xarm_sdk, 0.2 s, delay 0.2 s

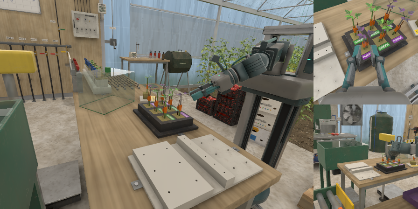R 671 87 999, 73 -42 -54, -47 -88 5, 22. Camera 1099 542 1174, -46 -81 -35, -88 47 7
arm.set_servo_cartesian([670.7, 87.3, 998.6, 175.1, -56.9, -24.1])
arm.set_gripper_position(198)

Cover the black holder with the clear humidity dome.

arm.set_servo_cartesian([680.1, 37.7, 1050.2, 163.9, -34.8, -5.5])
arm.set_gripper_position(425)
